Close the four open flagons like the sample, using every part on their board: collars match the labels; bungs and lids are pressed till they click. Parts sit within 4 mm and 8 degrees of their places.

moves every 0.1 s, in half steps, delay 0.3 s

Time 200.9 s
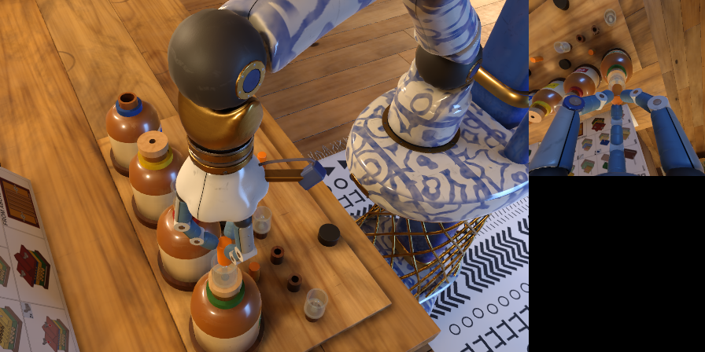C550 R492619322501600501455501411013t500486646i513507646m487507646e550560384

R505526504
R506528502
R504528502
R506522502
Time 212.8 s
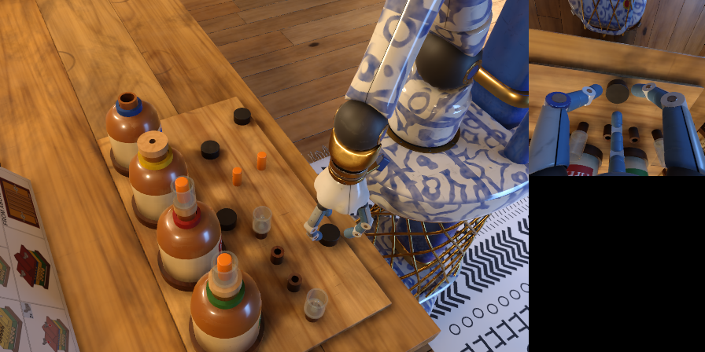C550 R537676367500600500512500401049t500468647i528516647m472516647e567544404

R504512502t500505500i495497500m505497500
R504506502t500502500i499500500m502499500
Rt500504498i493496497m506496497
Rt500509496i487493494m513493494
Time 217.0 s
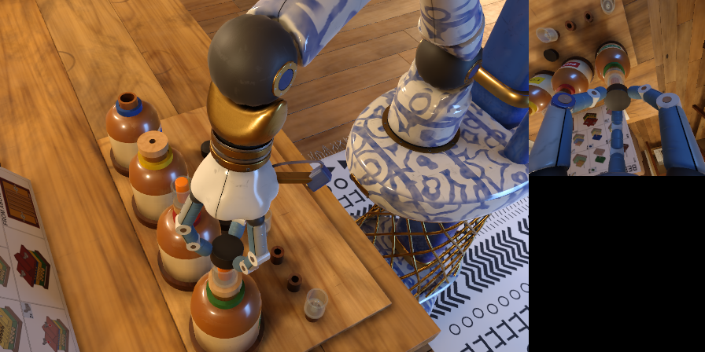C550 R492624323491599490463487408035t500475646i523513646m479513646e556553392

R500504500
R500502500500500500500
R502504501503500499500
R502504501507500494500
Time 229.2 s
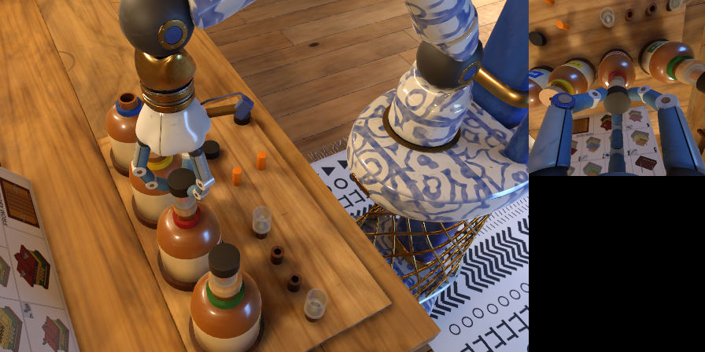C550 R475629353501600500477500403031t500477645i520513645m479512645e546555400

R504500502t500499500i501500500
R504494502i500500499m500500499
R505476504499494502500
R508458506499490502500
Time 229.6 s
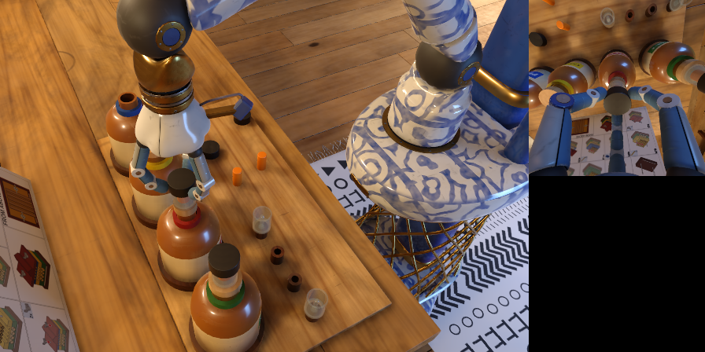C550 R475630353502600501477501403037t500474645i523514646m477514646e546555400

R525448513500486500500
R545452523500484500500i499499500
R570476535499482502500t500501499
R588506543499482502500m501499500
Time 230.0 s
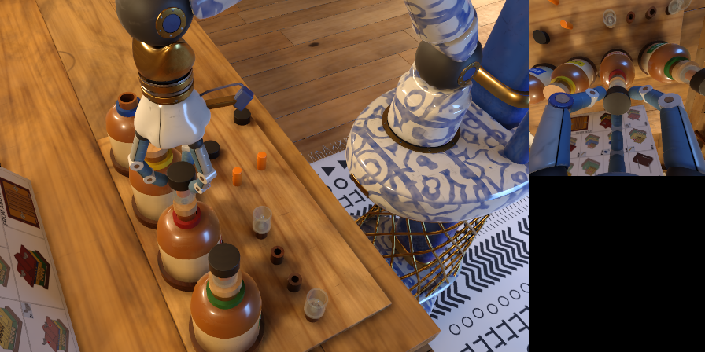C550 R476623354501600500482501402038t500474645i523514645m476514645e548553401

R588536543500482500500i498499499
R577556539501482498500
R562578532501482498500m502499500
R552594526500482500500
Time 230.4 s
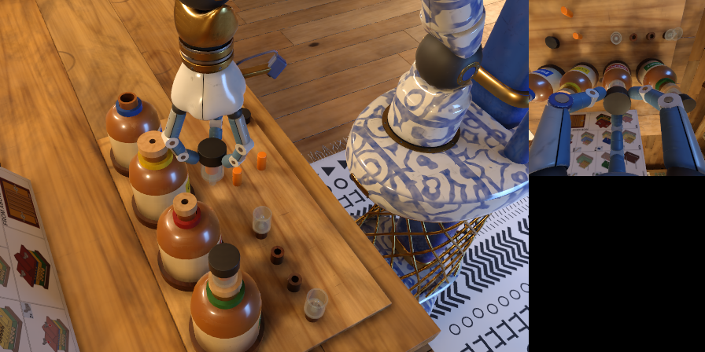C550 R491621361500600500495500400037t500474644i523514646m476514645e563544410

R538606518500484500500
R527610513500486500500t500501500
R516608509500488500500
R508600506
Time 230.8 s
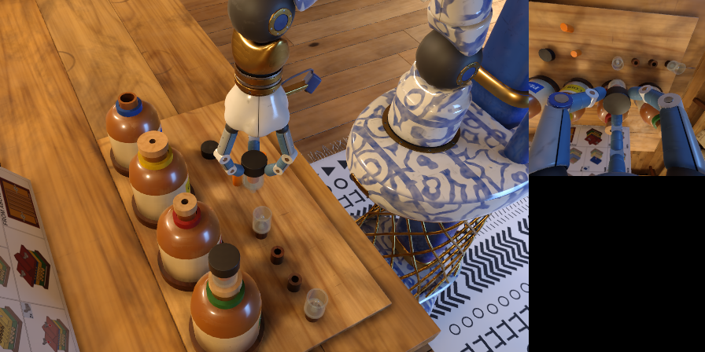C550 R503641367500600500509500400037t500474644i522514645m477513646e567542412

R506574502499496502500m502500499
R504546502i501500501m500501500
R504520502t500499501i502501501m498501500
Rt500498501i503501501m497501501
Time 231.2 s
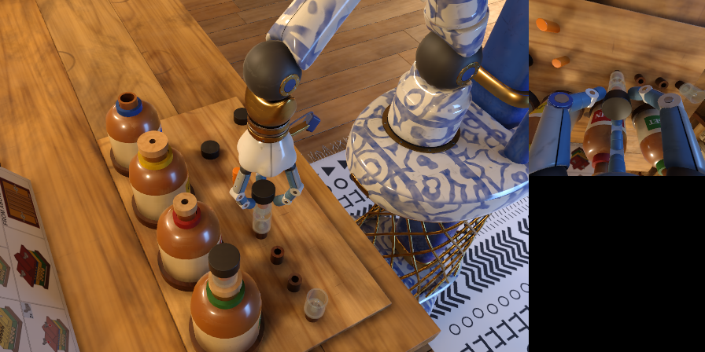C550 R505660368501600500515500401035t500474645i521513645m477513646e560546408

Rt500498501
Rt500498501i502501501m498501501
Rt500498501i502501501
Rt500498501
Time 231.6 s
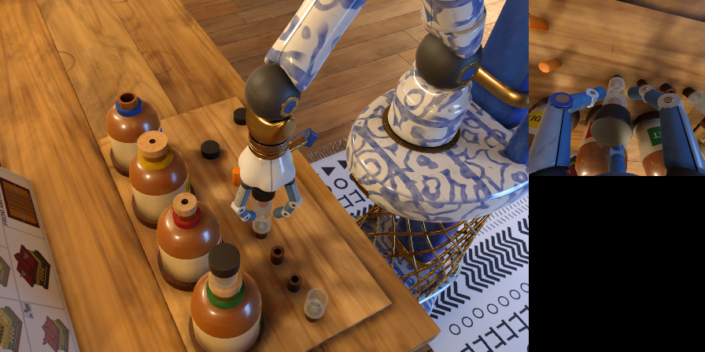C550 R505664368500600500516500401038t500473645i523514646m476514646e558546408

hold
hold
Rm499500500
hold
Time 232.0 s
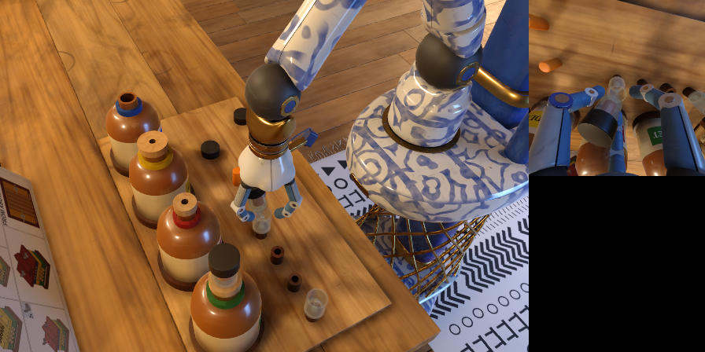C550 R505664368500600500516500401042t500471646i525515647m475515646e558546408

Rt500499500
hold
R502496501500502500500t500496500i503501500m497502500
R502478501500508500500t500497500
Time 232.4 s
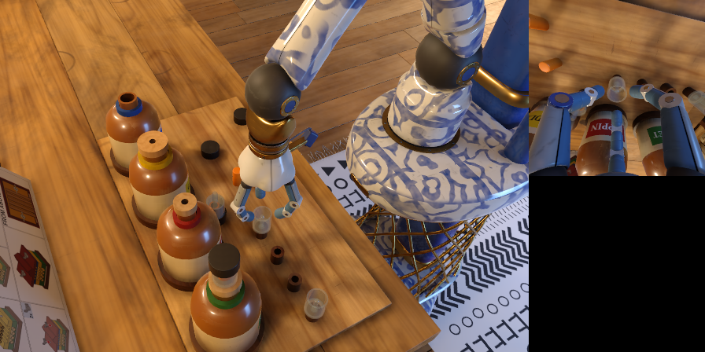C550 R505664368500600500516500401043t500471647i525515647m474515647e558546408

R498458504500512500500i503501500
R487440510500514500500
R470436516500516500500
R447454523500516500500
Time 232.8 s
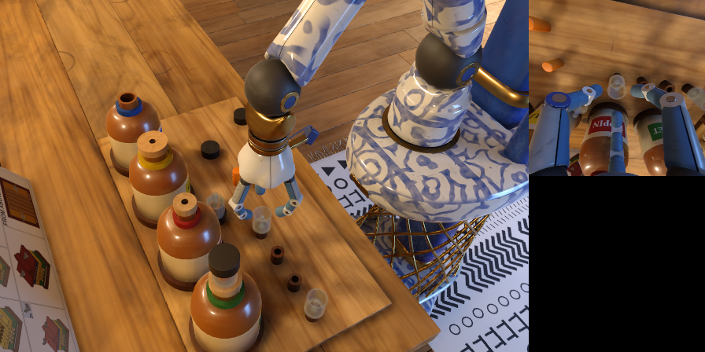C550 R505659368500600500511500401049t500467647i528516647m472516647e561545409

R429484529501516498500
R426520532501516498500
R436546528500514500500
R460568518499512502500
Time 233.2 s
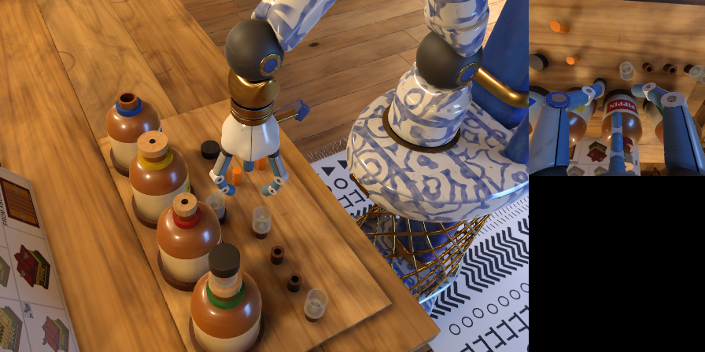C550 R495650372500600500499500400050t500467647i528516647m471517647e559545411

R478574510499510502500
R491558505499506502500
R499536502
R504516502
